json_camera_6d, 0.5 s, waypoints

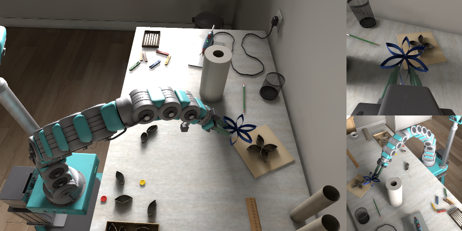R 198 52 947, 67 35 65, 13 81 -58, 25. Camera 895, 0 -59 -81
{"arm": {"position": [0.198, 0.052, 0.947], "rotation": [0.726, -0.475, -0.497, 0.134, 0.807, -0.576], "gripper": 0.025}}

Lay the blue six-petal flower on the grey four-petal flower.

{"arm": {"position": [0.284, 0.091, 0.925], "rotation": [0.717, -0.462, -0.522, 0.093, 0.805, -0.585], "gripper": 0.025}}
